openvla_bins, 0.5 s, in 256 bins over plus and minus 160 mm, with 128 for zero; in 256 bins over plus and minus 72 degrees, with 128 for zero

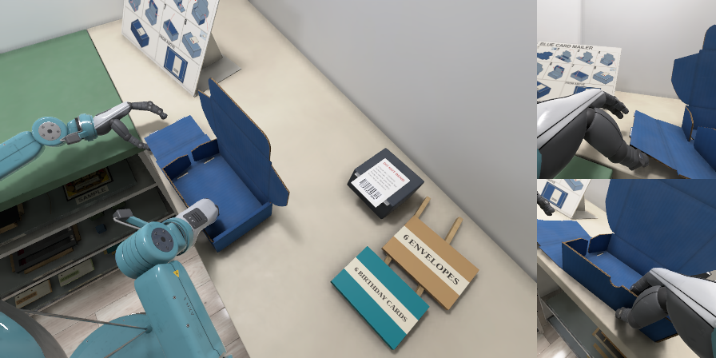R -157 97 665, -20 32 93, 72 -59 36, 0, tips 16 38 124, 20 50 124, 4 48 123. L -300 -127 769, 80 39 45, -35 92 -17, 78, tips 14 0 124, 21 -93 125, 4 -93 125. Base. Camera 644, 2 -51 -86

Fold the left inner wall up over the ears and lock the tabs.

128 129 129 128 128 128 2 129 129 127 128 129 128 127 129 128 134 122 115 96 114 103 207 129 128 129 128 128 128 128 128 128 128 128 128
